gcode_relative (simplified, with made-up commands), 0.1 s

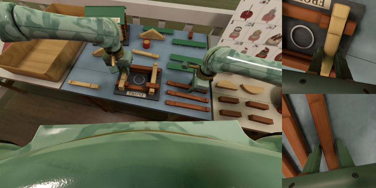R 360 -270 856, -1 0 -100, 96 -28 -1, 33. L 428 75 908, -1 -12 -99, 18 98 -12, 24. Base. Camera 134 -2 1324, 39 -1 -92, -3 -100 0

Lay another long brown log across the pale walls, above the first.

T1 G91 G1 X0.3 Y0.4 Z0.2 A0.0 B0.0 C-0.2 S32.9
T2 G91 G1 X0.0 Y0.0 Z0.0 A0.0 B0.0 C0.0 S0.0
